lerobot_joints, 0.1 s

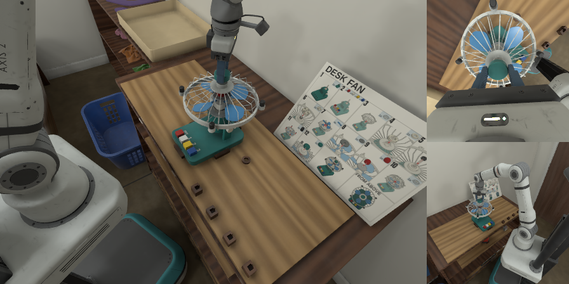R joints 17 20 102 0 58 51, 542 -146 281, 0 0 -100, -93 -37 0, 45. Torso joints 535. Base. Camera 54 -438 674, 53 34 -78, 57 -82 3
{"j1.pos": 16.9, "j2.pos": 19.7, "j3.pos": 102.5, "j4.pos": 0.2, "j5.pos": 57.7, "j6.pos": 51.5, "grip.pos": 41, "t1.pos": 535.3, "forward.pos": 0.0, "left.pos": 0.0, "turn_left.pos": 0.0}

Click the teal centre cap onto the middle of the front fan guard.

{"j1.pos": 17.1, "j2.pos": 19.9, "j3.pos": 103.0, "j4.pos": 0.1, "j5.pos": 56.9, "j6.pos": 51.4, "grip.pos": 32, "t1.pos": 535.4, "forward.pos": 0.2, "left.pos": 0.0, "turn_left.pos": 0.0}
